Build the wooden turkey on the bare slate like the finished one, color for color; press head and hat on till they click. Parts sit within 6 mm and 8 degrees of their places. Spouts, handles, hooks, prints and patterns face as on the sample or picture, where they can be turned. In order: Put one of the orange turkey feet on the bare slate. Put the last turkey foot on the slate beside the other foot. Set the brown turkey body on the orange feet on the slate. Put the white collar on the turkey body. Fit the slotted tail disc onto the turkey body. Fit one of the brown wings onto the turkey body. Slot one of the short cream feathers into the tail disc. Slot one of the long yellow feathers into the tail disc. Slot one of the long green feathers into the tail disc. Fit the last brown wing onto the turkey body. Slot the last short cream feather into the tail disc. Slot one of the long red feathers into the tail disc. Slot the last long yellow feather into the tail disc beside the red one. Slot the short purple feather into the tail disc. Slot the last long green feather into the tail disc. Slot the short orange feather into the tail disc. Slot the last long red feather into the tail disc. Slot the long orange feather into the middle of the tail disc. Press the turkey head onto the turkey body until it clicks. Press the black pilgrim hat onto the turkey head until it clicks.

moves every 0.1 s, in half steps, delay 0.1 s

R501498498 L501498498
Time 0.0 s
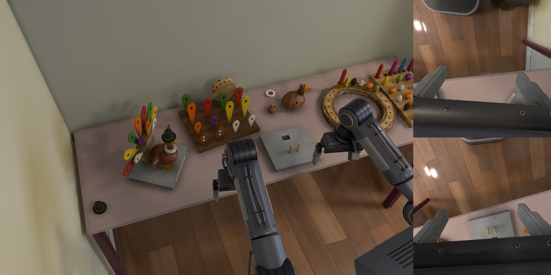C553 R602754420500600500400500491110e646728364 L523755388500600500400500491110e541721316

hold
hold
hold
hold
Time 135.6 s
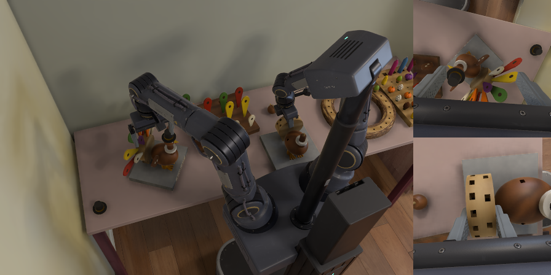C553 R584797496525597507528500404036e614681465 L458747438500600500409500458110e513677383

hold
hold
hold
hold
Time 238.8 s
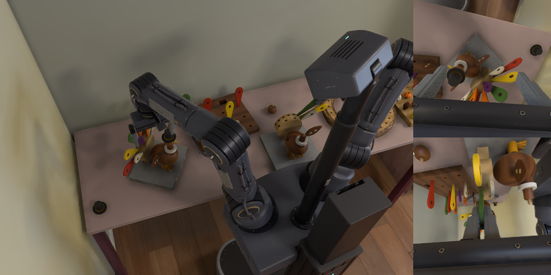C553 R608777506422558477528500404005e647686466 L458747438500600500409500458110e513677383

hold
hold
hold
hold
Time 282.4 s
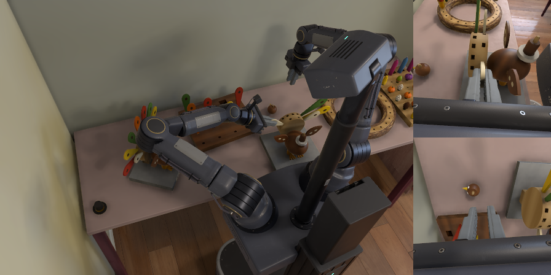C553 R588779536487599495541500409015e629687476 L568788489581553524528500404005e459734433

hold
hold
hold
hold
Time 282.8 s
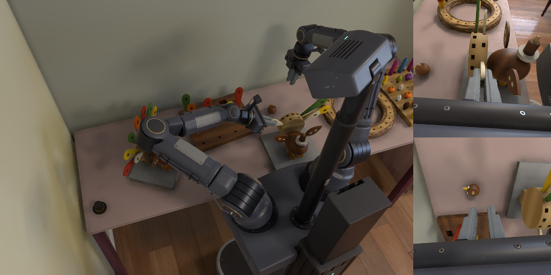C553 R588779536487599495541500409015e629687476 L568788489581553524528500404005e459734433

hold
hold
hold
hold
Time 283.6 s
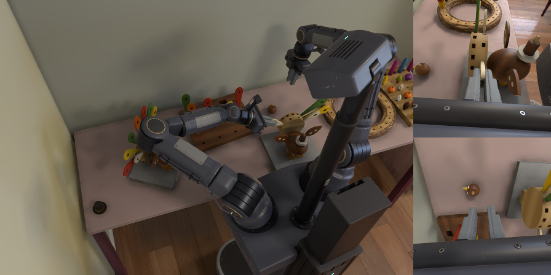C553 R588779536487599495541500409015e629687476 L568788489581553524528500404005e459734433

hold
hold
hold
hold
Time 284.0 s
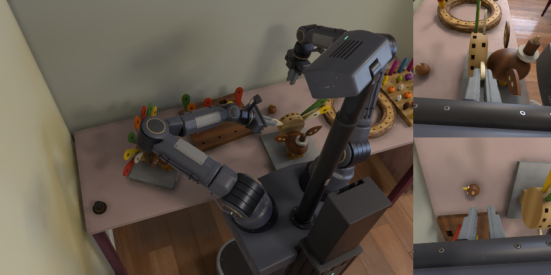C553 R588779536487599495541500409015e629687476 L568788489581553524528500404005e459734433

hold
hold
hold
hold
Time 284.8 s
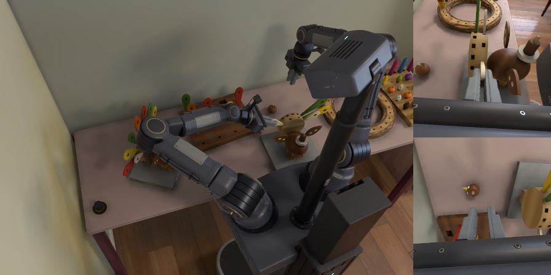C553 R588779536487599495541500409015e629687476 L568788489581553524528500404005e459734433

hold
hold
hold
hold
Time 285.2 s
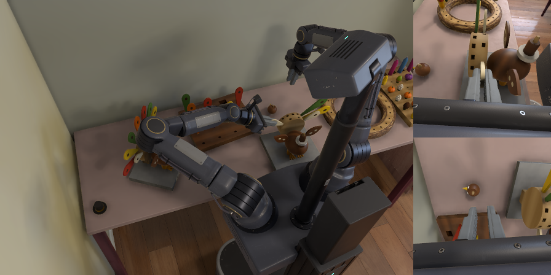C553 R588779536487599495541500409015e629687476 L568788489581553524528500404005e459734433

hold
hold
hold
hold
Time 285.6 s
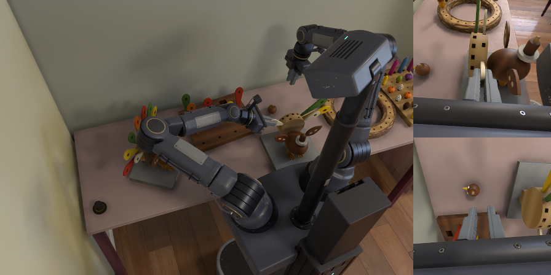C553 R588779536487599495541500409015e629687476 L568788489581553524528500404005e459734433

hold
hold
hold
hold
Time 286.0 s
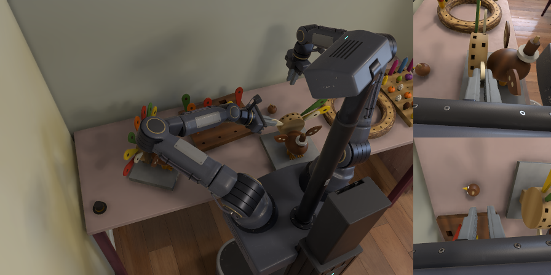C553 R588779536487599495541500409015e629687476 L568788489581553524528500404005e459734433

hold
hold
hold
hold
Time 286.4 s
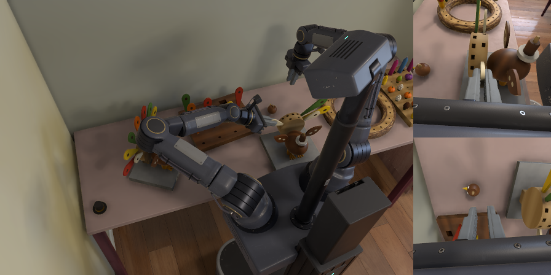C553 R588779536487599495541500409015e629687476 L568788489581553524528500404005e459734433

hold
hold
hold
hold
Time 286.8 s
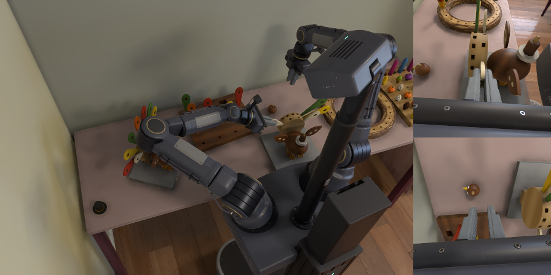C553 R588779536487599495541500409015e629687476 L568788489581553524528500404005e459734433

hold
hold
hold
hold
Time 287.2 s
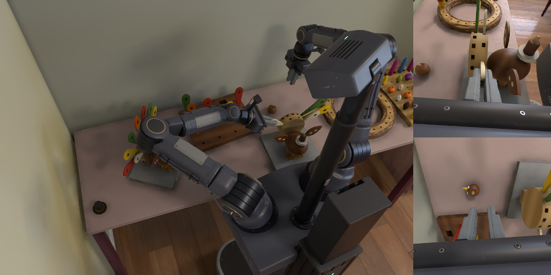C553 R588779536487599495541500409015e629687476 L568788489581553524528500404005e459734433

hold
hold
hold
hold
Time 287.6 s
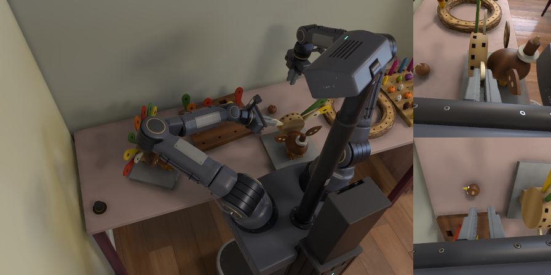C553 R588779536487599495541500409015e629687476 L568788489581553524528500404005e459734433

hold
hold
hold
L499506497
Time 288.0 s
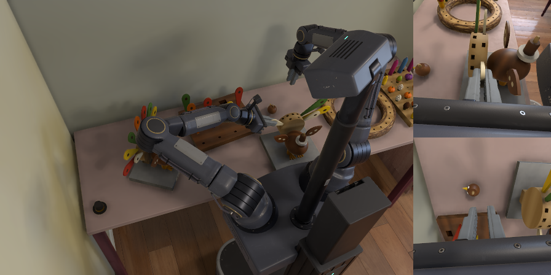C553 R588779536487599495541500409015e629687476 L568788489581553524528500404005e459734433

L497506497500500500500
L493508495501500498500
L493510495501500498500
L493510495501500498500
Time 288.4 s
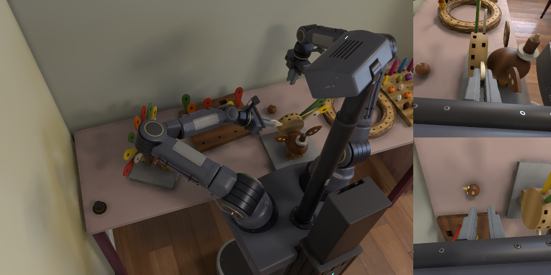C553 R588779536487599495541500409015e629687476 L567789489583550525528500404005e457738431

L495508496500500500510
hold
hold
hold
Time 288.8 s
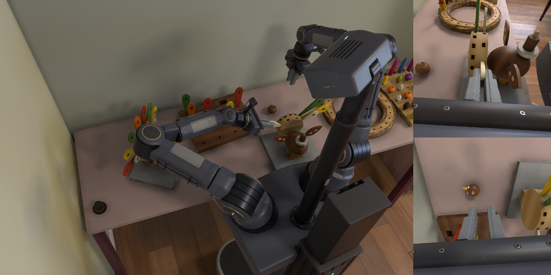C553 R588779536487599495541500409015e629687476 L566790489584549525528500404005e456740430

hold
hold
L499498497
L491494495
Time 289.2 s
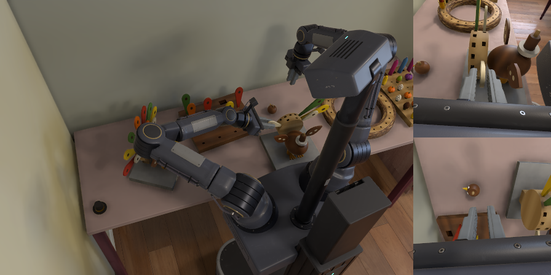C553 R588779536487599495541500409015e629687476 L566791489583550524528500404015e456740430

L480486491
L462476489
L446470490499500504508
L438474502493500514500
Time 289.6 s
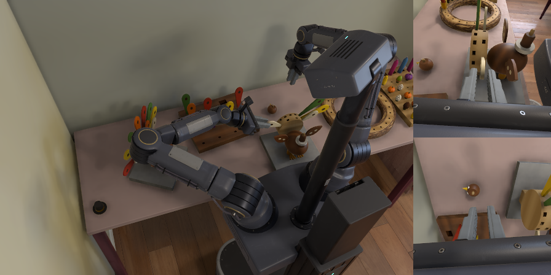C553 R588779536487599495541500409015e629687476 L558786487582551525528500404015e453738422

L439484517490500524500e510452484
L446492532488498530500e523446508
L448498539486498533500
L451500542486498535500
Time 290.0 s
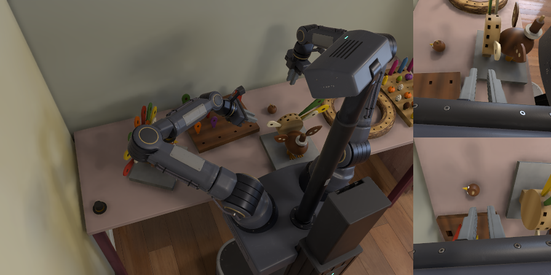C553 R588779536487599495541500409015e629687476 L545784493569570520529498404015e457726422

L454500541487496536500
L454498541487496536500e544458539
L454500539486498535500e542472542
L452500540486498535500e545478547
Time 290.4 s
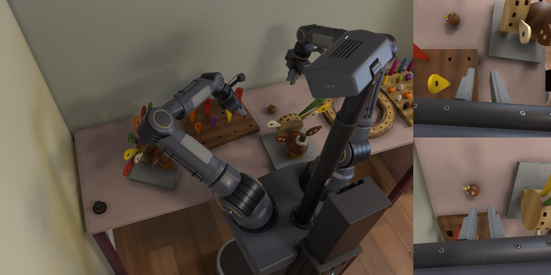C553 R588779536487599495541500409015e629687476 L535784503548587512532496405023e467717430

L454498541487496536500e545482547
L452498540487496536500
L453498538486498535500
L453498538486498535500
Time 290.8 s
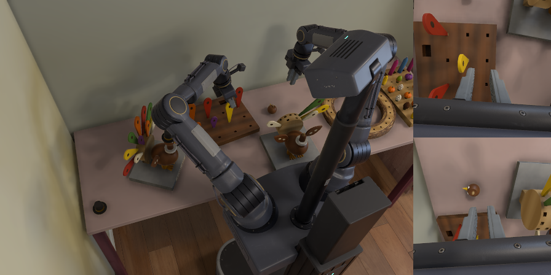C553 R588779536487599495541500409015e629687476 L524784512523597503536495407023e477714440

L452496540487498536500
L453496538487498536500
L453498538486498535500
L455500537486498533500e553528555
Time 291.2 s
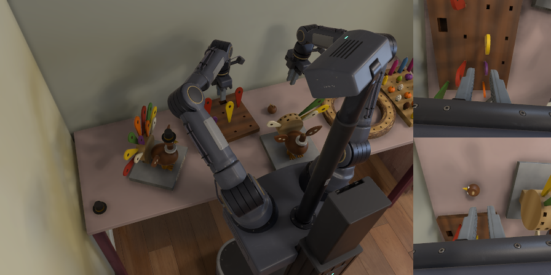C553 R588779536487599495541500409015e629687476 L513783521496600493538495408023e489715452

L456502533489498530500e547532548
L464510523491498525500
L475516512494498517500
L484520503
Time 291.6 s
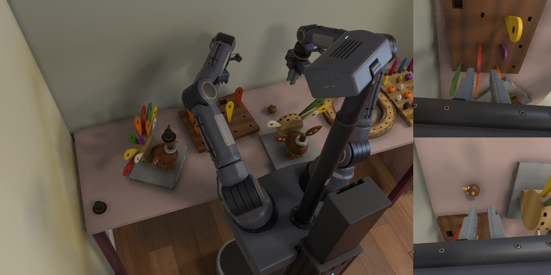C553 R588779536487599495541500409015e629687476 L506785527478597485541495409023e497721460

L491520497
L496514494
hold
hold
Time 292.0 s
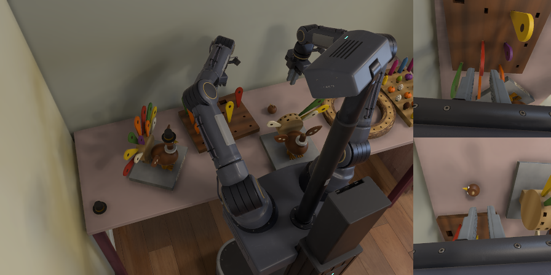C553 R588779536487599495541500409015e629687476 L505788527478596485541496409023e497722461

hold
hold
hold
hold
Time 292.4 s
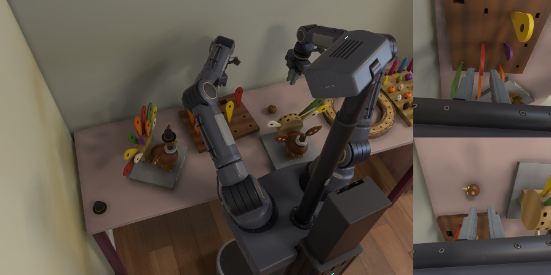C553 R588779536487599495541500409015e629687476 L505788527478596485541496409023e497722461

hold
hold
hold
hold
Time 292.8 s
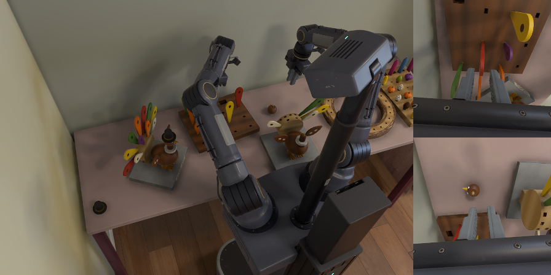C553 R588779536487599495541500409015e629687476 L505788527478596485541496409023e497722461

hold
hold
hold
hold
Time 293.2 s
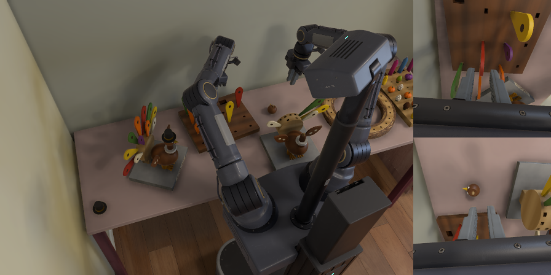C553 R588779536487599495541500409015e629687476 L505788527478596485541496409023e497722461

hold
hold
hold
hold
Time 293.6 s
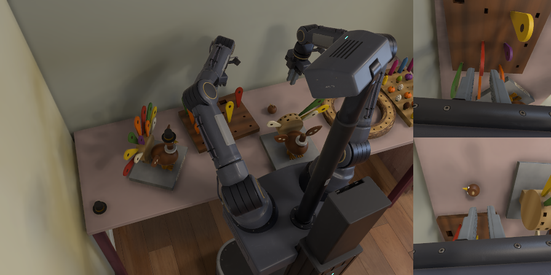C553 R588779536487599495541500409015e629687476 L505788527478596485541496409023e497722461

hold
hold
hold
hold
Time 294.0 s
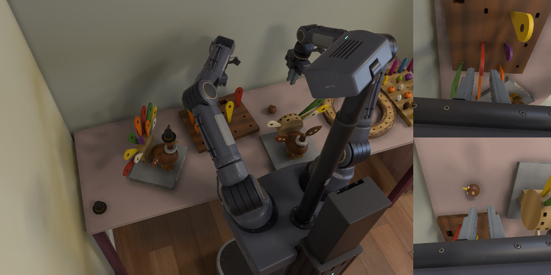C553 R588779536487599495541500409015e629687476 L505788527478596485541496409023e497722461

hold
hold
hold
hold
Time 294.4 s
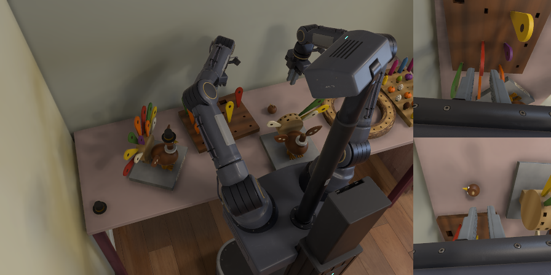C553 R588779536487599495541500409015e629687476 L505788527478596485541496409023e497722461

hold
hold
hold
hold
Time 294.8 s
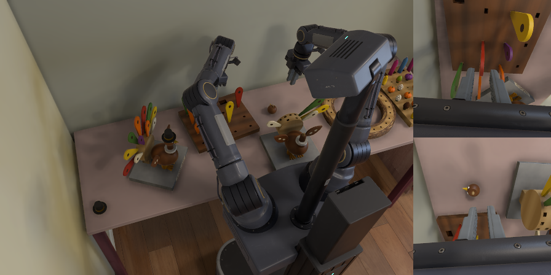C553 R588779536487599495541500409015e629687476 L505788527478596485541496409023e497722461

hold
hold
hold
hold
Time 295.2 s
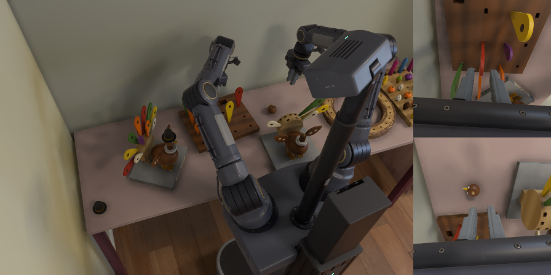C553 R588779536487599495541500409015e629687476 L505788527478596485541496409023e497722461

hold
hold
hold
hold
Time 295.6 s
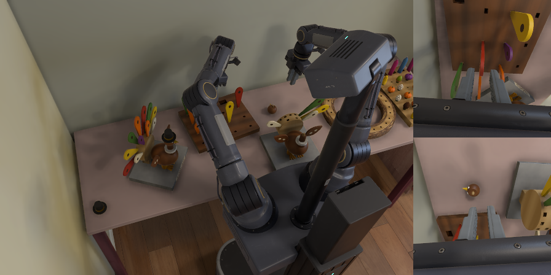C553 R588779536487599495541500409015e629687476 L505788527478596485541496409023e497722461

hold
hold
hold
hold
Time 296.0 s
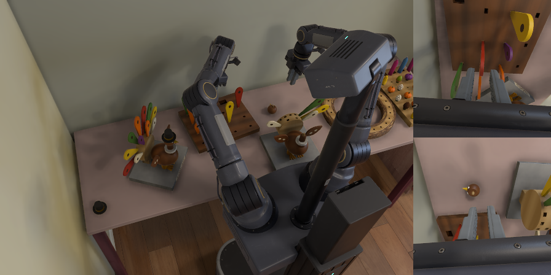C553 R588779536487599495541500409015e629687476 L505788527478596485541496409023e497722461

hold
L500504494502500501500
L497512490504500501500
L494524487506500502500
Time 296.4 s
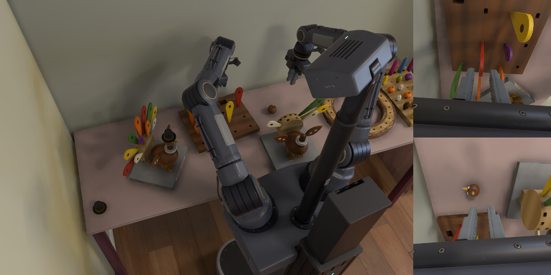C553 R588779536487599495541500409015e629687476 L504790526477596487541497409023e495721460

L492534487506500502500
L491536490504500501500
L490536492
L494528494
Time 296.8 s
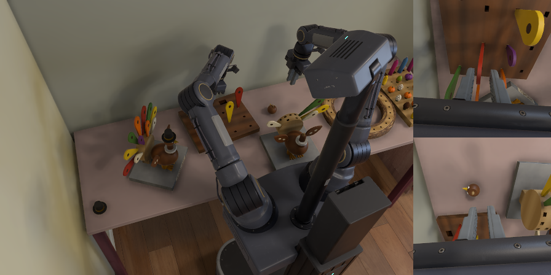C553 R588779536487599495541500409015e629687476 L502798525476597489541500409023e492722458

L495516496
L497508497
hold
hold
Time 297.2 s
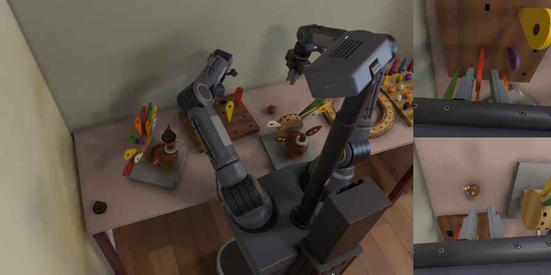C553 R588779536487599495541500409015e629687476 L502800524476597489541500409023e492723459

L501498498500500500476
hold
hold
hold
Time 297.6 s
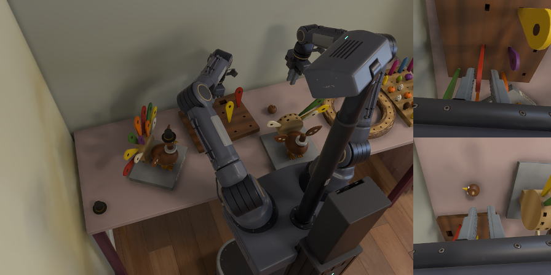C553 R588779536487599495541500409015e629687476 L502800524476597489541500409011e492723459

hold
hold
L501496498
L501488498
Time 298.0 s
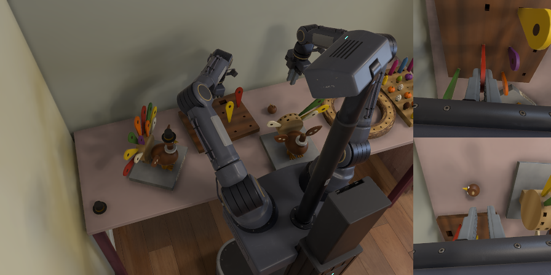C553 R588779536487599495541500409015e629687476 L502800524476597489541500409005e492723459

L501474498e497496497
L501452498e500488494
L499430496e505476487
L505412491502500494500e503468480
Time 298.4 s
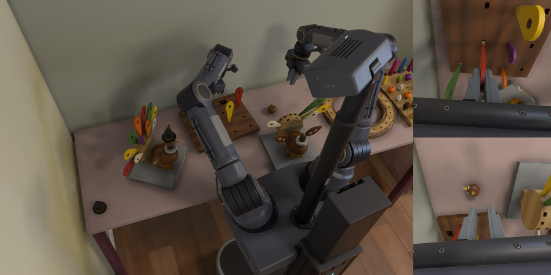C553 R588779536487599495541500409015e629687476 L502790524476597489541500409005e492719457

L510404484504500489500e495464471
L516408474507502479500e480462459
L521424465508504471500
L525438458510504465500
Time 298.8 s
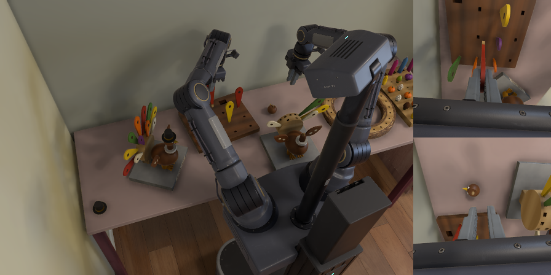C553 R588779536487599495541500409015e629687476 L505771519491599494539499408005e488710447

L529452453511504463500
L531468447511502463500
L534478444513502464500
L533486442512504466500e454490427
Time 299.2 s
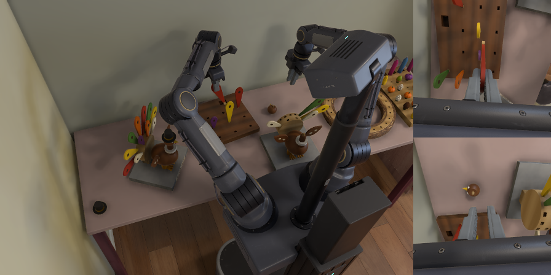C553 R588779536487599495541500409015e629687476 L512763509518598503537496407005e479704432

L534494438513504464500e454496425
L534504440513504464500e460502427
L532512445513504464500e462510432
L529522453513502464500e461520442
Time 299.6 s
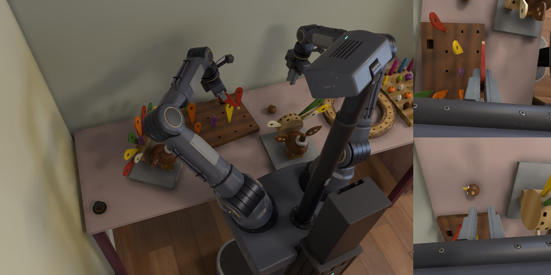C553 R588779536487599495541500409015e629687476 L519764496543590511533496406005e470704415

L527534459513502464500e456532451
L524542462514504467500e453546460
L522550467514504467500
L525556471514502465500
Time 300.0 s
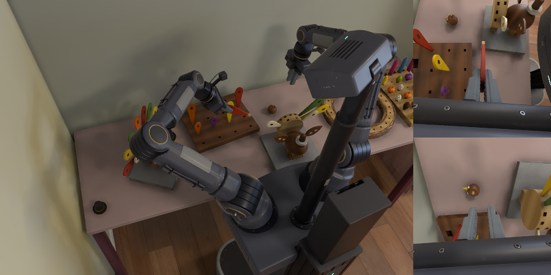C553 R588779536487599495541500409015e629687476 L525773488565573519530498405005e459714405

L531556477514502467500
L548556485512502472500
L559548495509502480500
L566538506506502489500e489548545
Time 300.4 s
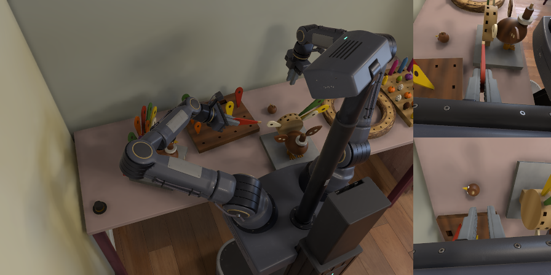C553 R588779536487599495541500409015e629687476 L533784485579557523528500404005e452727404

L565526514e502524556
L550516513
L532510507
L515504501
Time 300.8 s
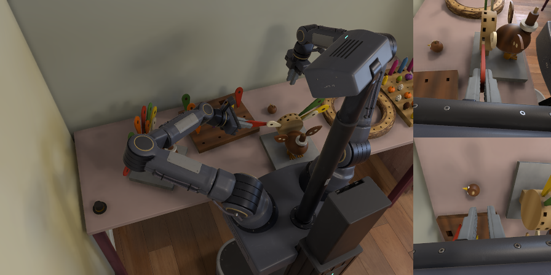C553 R588779536487599495541500409015e629687476 L545790488581555523528500404005e452733415

hold
hold
hold
hold
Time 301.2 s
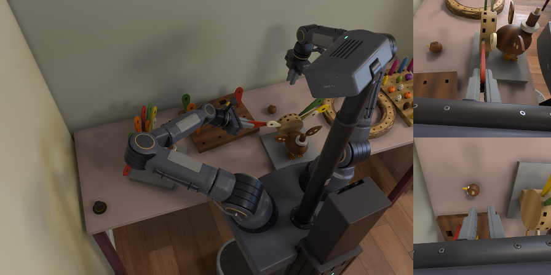C553 R588779536487599495541500409015e629687476 L546790488580555523528500404005e452733416

hold
hold
hold
L501498498
